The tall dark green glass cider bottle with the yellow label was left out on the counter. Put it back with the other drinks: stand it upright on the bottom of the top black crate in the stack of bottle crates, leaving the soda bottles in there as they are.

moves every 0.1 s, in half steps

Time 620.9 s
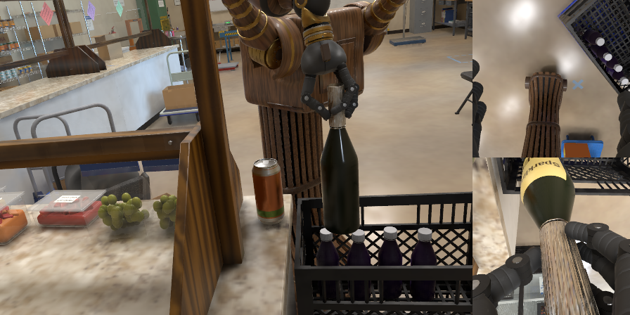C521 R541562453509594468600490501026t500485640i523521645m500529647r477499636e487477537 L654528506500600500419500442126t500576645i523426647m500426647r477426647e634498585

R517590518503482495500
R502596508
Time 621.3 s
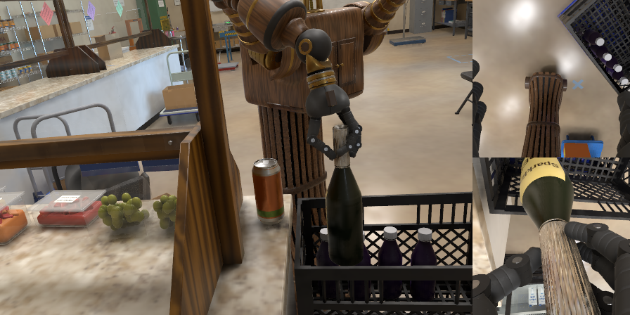C521 R542586454512594469599489506026t500485640i523521645m500528647r477499636e487485530 L654528506500600500419500442126t500576645i523426647m500426647r477426647e634498585

R500596508
R499596506
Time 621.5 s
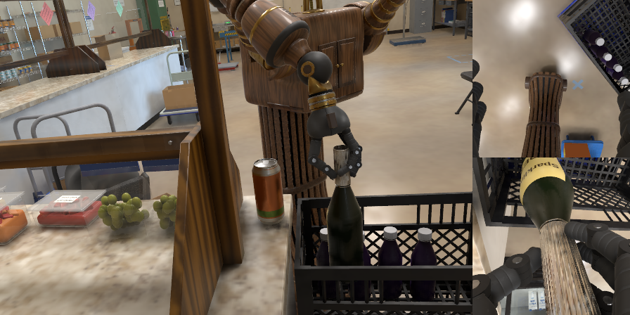C521 R542597454512594469599489506026t500485640i523521645m500529647r477499636e489490525 L654528506500600500419500442126t500576645i523426647m500426647r477426647e634498585

R499596504
R499594502 L499498504
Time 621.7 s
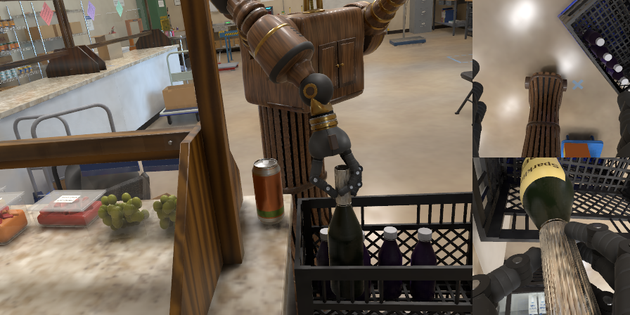C521 R543609454512594469599489506026t500485640i523521645m500529647r477499636e493494521 L654528506500600500419500442126t500576645i523426647m500426647r477426647e634498585

R499586504
R499576504
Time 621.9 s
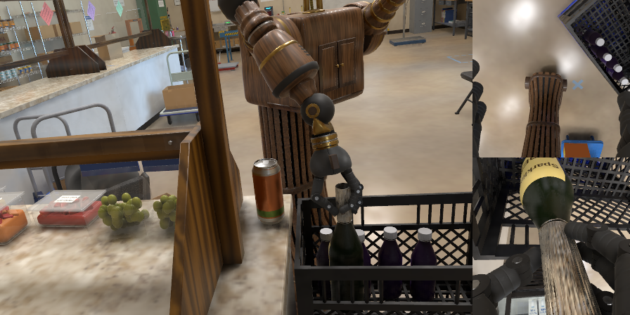C521 R542620454512594469599489506026t500485640i523521645m500529647r477499636e498499517 L654528506500600500419500442126t500576645i523426647m500426647r477426647e634497585

R499564504
R499554506
